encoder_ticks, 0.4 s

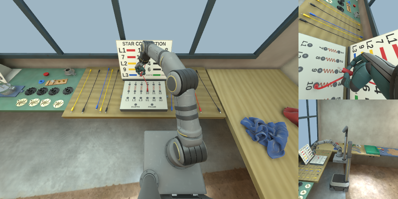R joints -10 42 16 63 2 61 -34, 549 213 152, -20 -23 -95, 56 77 -30, 2, tips 14 28 90, 16 46 92, 5 38 53. Torso joints 525. Base. Head 0 57. Camera 10 159 664, 54 0 -84, 0 -100 0
1937,2523,2229,2761,2067,2746,1665,2,14,28,90,16,46,92,5,38,53,525,0,0,2048,2047,2700

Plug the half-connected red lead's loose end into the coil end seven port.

1654,2487,2040,2882,1830,2536,2055,0,16,41,84,18,34,84,5,38,53,525,0,0,2048,2046,2699
